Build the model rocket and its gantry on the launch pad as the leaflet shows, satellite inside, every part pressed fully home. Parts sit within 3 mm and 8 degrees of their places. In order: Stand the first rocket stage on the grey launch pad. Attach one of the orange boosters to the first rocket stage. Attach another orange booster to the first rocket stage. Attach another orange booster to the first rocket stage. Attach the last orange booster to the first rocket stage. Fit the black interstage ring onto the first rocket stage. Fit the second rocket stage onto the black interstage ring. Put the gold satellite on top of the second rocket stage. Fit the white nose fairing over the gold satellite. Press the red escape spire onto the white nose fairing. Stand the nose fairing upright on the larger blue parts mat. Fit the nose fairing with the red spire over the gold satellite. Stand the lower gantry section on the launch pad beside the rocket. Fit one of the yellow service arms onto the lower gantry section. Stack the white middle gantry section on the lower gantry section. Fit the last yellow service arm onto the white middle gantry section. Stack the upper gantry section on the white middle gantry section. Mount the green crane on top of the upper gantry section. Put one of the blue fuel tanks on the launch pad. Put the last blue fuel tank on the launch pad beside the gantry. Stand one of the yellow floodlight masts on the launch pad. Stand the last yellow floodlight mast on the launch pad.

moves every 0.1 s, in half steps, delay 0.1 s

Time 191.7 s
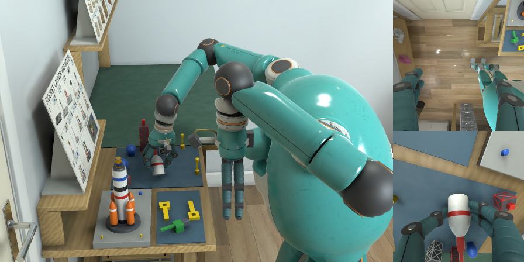C527 R469728631484598513408489463033t500475645i512524646m488526646e513646686 L516650470500600499500501600126t500575645i512426647m488426647e570624432

R501506493534492509500
R502506495534492509500
R502506495535492511500t500519493i500485495e460510448
R502506495535494511500
R502506495535494511500
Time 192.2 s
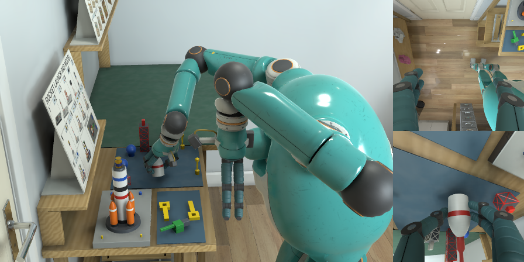C527 R469729630472587541412493454033t500475645i512525646m488526646e502649673 L515650470500600499500501600126t500575645i512426647m488426647e570624432

R502506495534492509500
R503506497527494508500e474510450
R501504497520496506500
hold
R502502499504500500500
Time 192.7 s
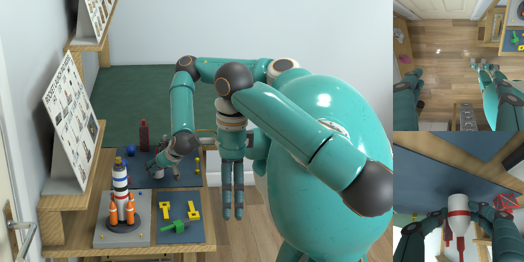C527 R469730630462570561415499448033t500475645i512524646m488525646e495653660 L515650470500600499500501600126t500575645i512426647m488426647e570624432

hold
hold
R500504500498500501500e498492494
R500510500499500503500e496490491
R502514499e494494487
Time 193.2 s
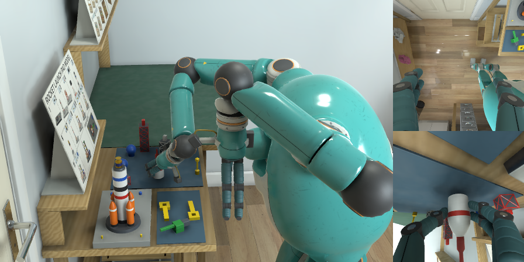C527 R469730630462568562415500448033t500475645i512524646m488525646e494653659 L515650470500600499500501600126t500575645i512426647m488426647e570624432

R502514499e495496489
R500510500e497498493
R498506501
R500506500
R500506500
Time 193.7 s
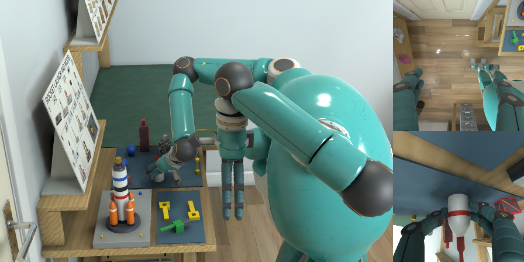C527 R469733630461568562415499448033t500475645i512524646m488525646e493652656 L516650470500600499500501600126t500575645i512426647m488426647e570624432

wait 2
Rt500515496i500488497m500488497
Rt500505499i500496499m500496499
R502502499t500499500i500501500m500501500
Rt500498500i500502500m500502500
Rt500497500i500503500m500503500
Rt500496500i500504500m500504500
Rt500492500i500508500m500508500
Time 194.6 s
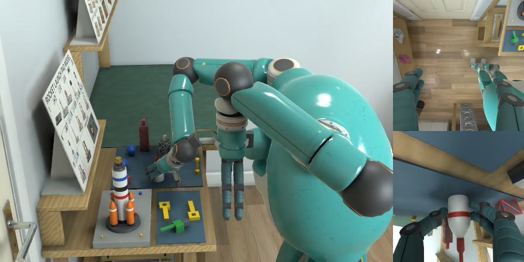C527 R469734630461568562415499448038t500472645i512527646m488528647e493653656 L515650470500600499500501600126t500575645i512426647m488426647e570624432

Rm500506500
hold
hold
hold
hold
R498498501492498497500
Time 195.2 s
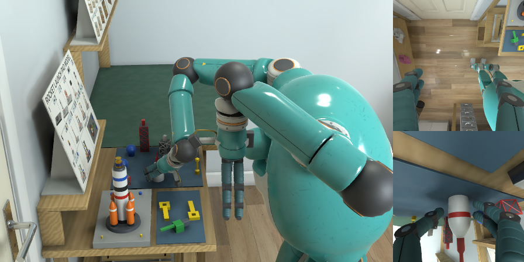C527 R470734630461568562415499448053t500464645i512534646m488535647e493653656 L516650470500600499500501600126t500575645i512426647m488426647e570624432

R499496503483498490500
R498492505476500484500
R498492505472500481500
R497492503470500480500
R497494503470500480500
